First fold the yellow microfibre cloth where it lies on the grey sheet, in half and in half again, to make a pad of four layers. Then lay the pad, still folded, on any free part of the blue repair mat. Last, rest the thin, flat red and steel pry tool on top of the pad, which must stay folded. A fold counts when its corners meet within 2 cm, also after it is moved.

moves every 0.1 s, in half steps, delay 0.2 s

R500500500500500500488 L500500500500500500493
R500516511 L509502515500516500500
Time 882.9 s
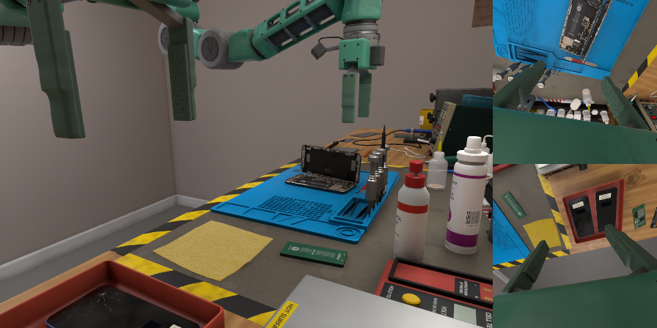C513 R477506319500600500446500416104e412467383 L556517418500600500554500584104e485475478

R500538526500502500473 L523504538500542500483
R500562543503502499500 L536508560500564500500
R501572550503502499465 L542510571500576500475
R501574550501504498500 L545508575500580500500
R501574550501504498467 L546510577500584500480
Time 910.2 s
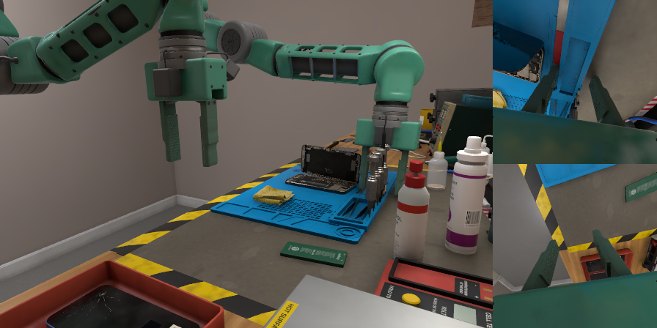C513 R479527367500600500584500446061e394486402 L565556407490599492584504446056e499473469

L500504500
hold
hold
hold
L501500503501500498500
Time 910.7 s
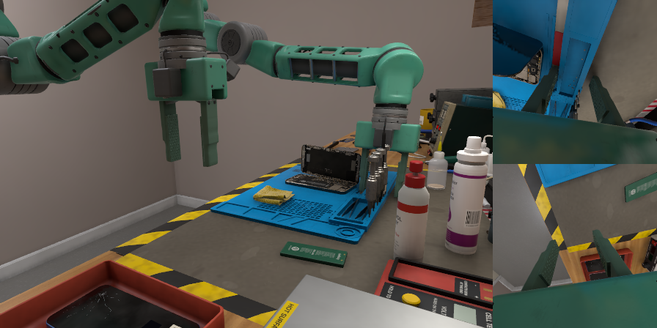C513 R479527367500600500584500446061e394486402 L565556407490599492584504446056e499473469

L504500506503500497500
L506502511506500496500
L508502512509500495500
L509502515511500494500
L510502517512500492500
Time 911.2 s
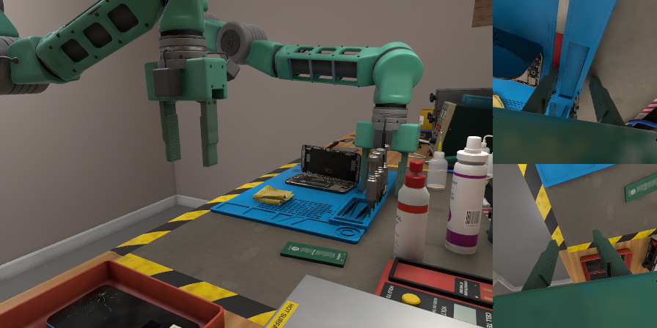C513 R479527367500600500584500446061e394486402 L566556409493600496584504446056e498473469

L513502521512502492500
L515502521509502493500
L518502525506500496500
L518502529
L519502532
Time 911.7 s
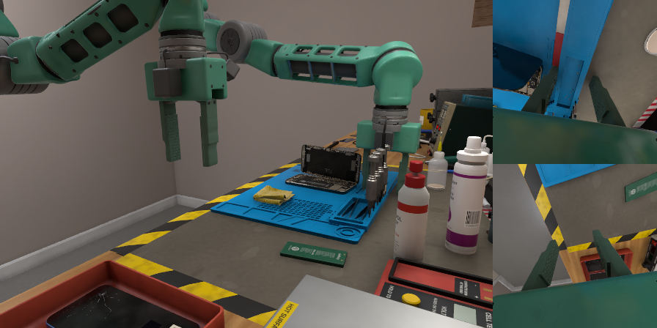C513 R479527367500600500584500446061e394486402 L570557413498600504584504446056e499472468

L519500532
L518500529
L518502529
L519502527
L518502529
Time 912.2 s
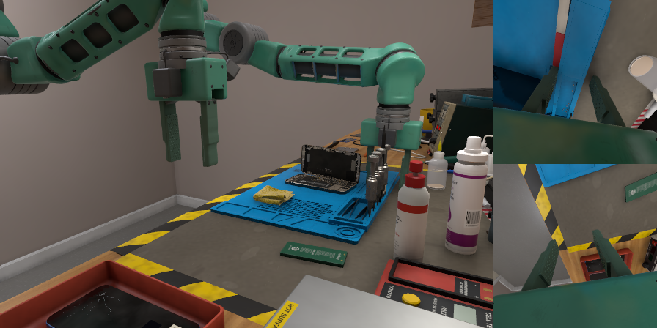C513 R479527367500600500584500446061e394486402 L575557422499600505584504446055e500473472

L514502523
L508498516
L504482512497500501500
L504468517493500501492
L514468534
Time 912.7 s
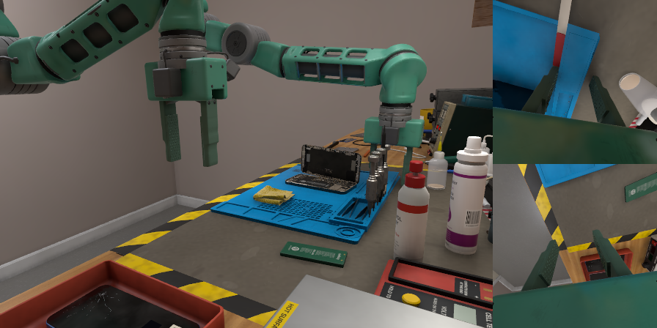C513 R479527367500600500584500446061e394486402 L578555427498600504584504446056e501473474

L520480556496500498486
L524486564
L522492563499500497476
L513504553499500497500
L503514545498500499484
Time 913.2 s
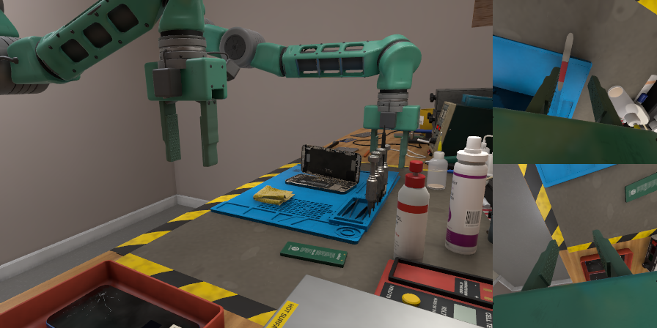C513 R479527367500600501584501446061e394486402 L583550440499600500584501446042e499475481

L494520534500500500500
L494516526
hold
L498504504
R500500500
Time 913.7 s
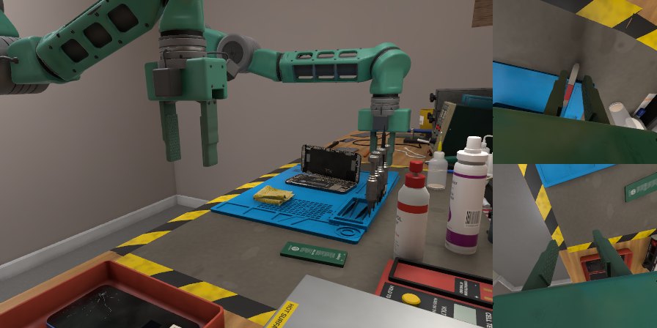C513 R479527367500600501584501446061e394486402 L582554449500600500584500446026e496478485

hold
hold
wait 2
L500510500
L501520503
L501522503
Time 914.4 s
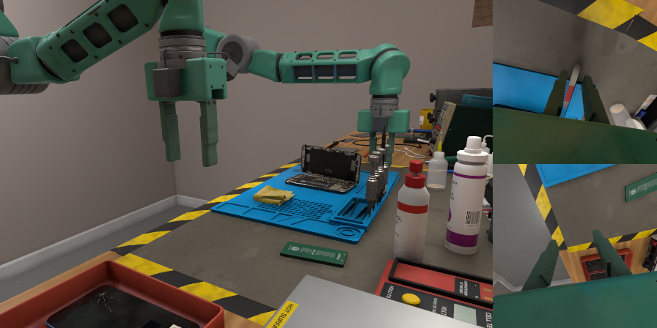C513 R479527367500600500584500446061e394486402 L582555449500600500584500446026e496478485

L502518501
L500510500
L498504499
L500502500
hold
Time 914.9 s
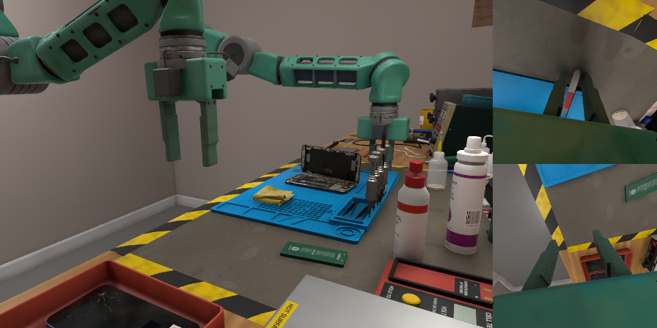C513 R479527367500600500584500446061e394486402 L582558449500600500584500446026e497479485

hold
L500500500500500500492
hold
hold
hold
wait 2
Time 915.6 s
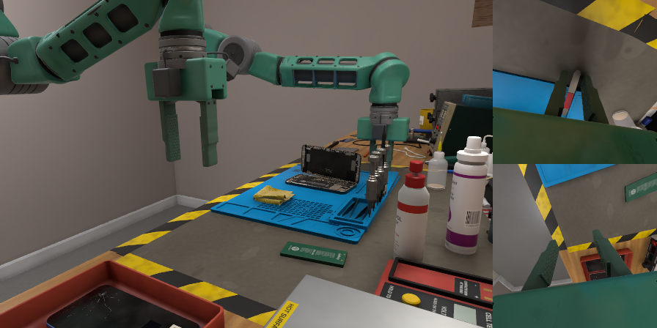C513 R479527367500600500584500446061e394486402 L582558449500600500584500446018e497479485

L500502500500500500492
hold
L500502500
L500502500
hold
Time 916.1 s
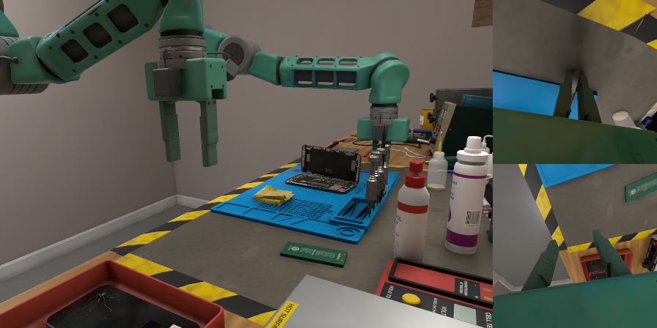C513 R479527367500600500584500446061e394486402 L582558449500600500584500446011e497479485

hold
L500498500
L500482500
L498460499
L491436501
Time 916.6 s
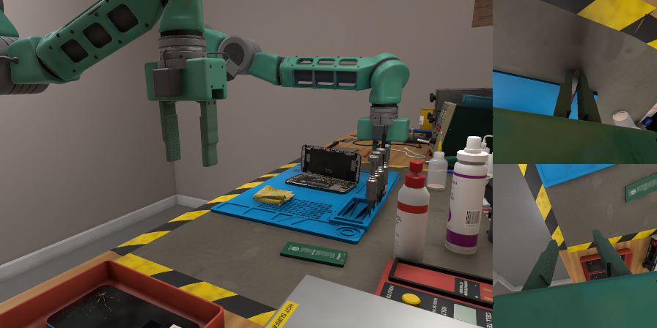C513 R479527367500600500584500446061e394486402 L582558449500600500584500446011e496479485

L482422501
L475420503
L471428503
L471444503
L475458503
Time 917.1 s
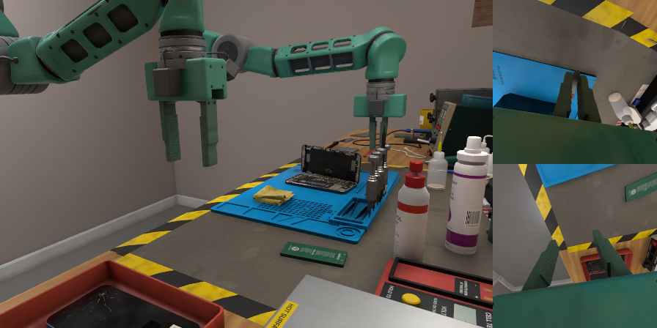C513 R479527367500600501584501446061e394486402 L578540449501600500584499446011e490477487

L484474502
hold
hold
hold
L478500485
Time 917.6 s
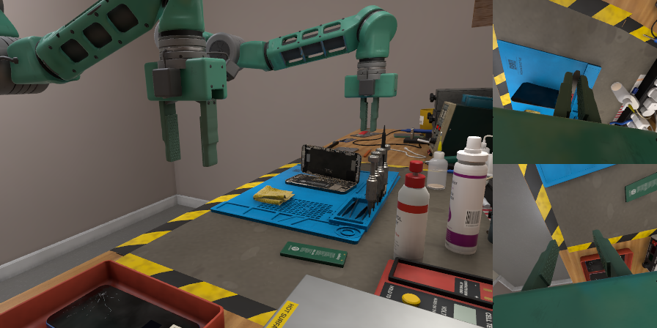C513 R479527367500600500584501446061e394486402 L574533450500600500584500446011e488476488

L455500468
L430502454
L418500447
L408498439
L401500436
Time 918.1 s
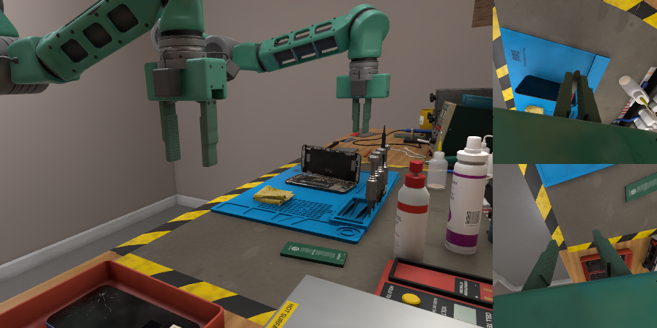C513 R479527367500600500584501446061e394486402 L563533443500600500584500446011e480479489

L400500433
L398502432
L402506434
L403516436
L423540447
